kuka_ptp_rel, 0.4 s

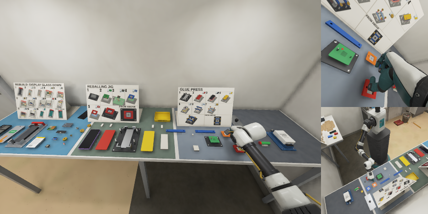R joints 6 49 91 27 -63 21, 466 -560 56, -3 -16 -99, 95 -32 2, 19, tips 17 23 106, 17 70 108, 6 44 74, -10 41 66, -21 39 59. Torso joints 363. Base. Camera 91 -21 657, 79 -14 -60, -17 -99 0

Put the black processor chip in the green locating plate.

PTP_REL {A1 -4.30, A2 10.52, A3 -12.64, A4 23.29, A5 14.02, A6 -3.63}
GRIP(15.1)
SET_thumb({thumb_x 0.3, thumb_y 1.2, thumb_z -0.4})
SET_index({index_x 0.0, index_y -4.6, index_z 0.5})
SET_middle({middle_x 0.0, middle_y -0.8, middle_z 1.7})
SET_ring({ring_x 0.0, ring_y -1.0, ring_z -0.1})
SET_little({little_x 0.6, little_y -1.1, little_z 0.2})
